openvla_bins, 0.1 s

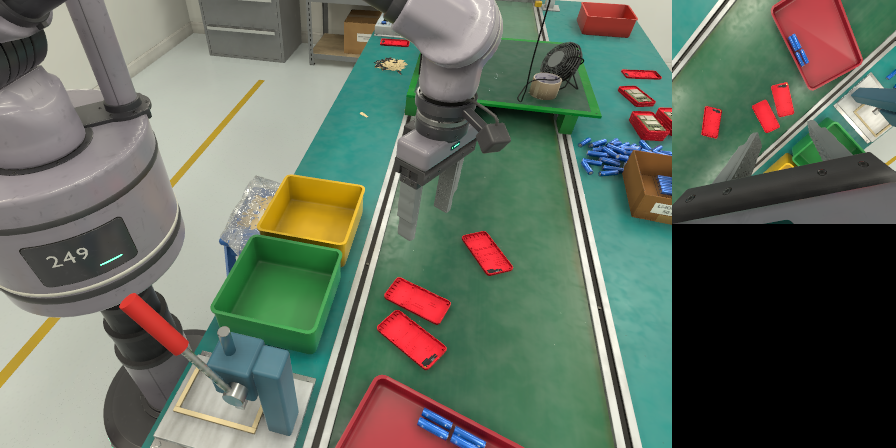R 129 -12 630, 1 73 69, -72 48 -50, 73. Camera 736, -1 -73 -68

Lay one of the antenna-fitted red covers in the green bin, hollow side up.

128 133 133 128 128 128 169
